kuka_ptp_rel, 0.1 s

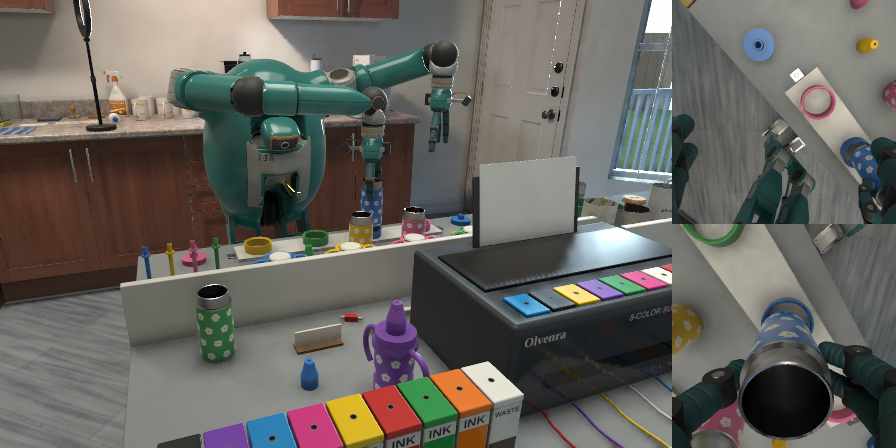R joints 106 6 -77 70 -88 86 118, 397 177 138, 0 1 -100, -84 54 1, 49, tips 0 -33 145, 12 32 147, -12 33 146. L joints 81 105 -59 117 -72 91 -10, 362 397 250, 0 0 -100, 71 -70 0, 126, tips 0 75 145, 12 -74 147, -12 -74 147. Torso joints 470. Base. Camera 1478 -375 491, -87 36 -35, 38 92 0

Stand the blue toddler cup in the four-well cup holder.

R: PTP_REL {A1 -0.50, A2 -0.02, A3 -0.46, A4 0.52, A5 -0.39, A6 -0.51, A7 0.42}
R: GRIP(34.2)
